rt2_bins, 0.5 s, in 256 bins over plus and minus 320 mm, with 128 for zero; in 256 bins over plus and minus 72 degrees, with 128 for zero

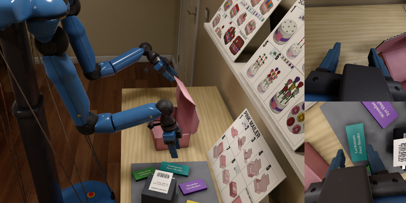R 536 -234 124, 24 -9 -97, -33 -94 0, 51. L 604 308 201, 70 -25 -67, -34 -94 1, 65. Base. Camera 321 -1268 1049, 9 84 -54, 100 -10 1

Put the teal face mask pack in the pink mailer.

0 127 128 114 128 128 128 38 128 128 128 128 128 128 79 128 128 128
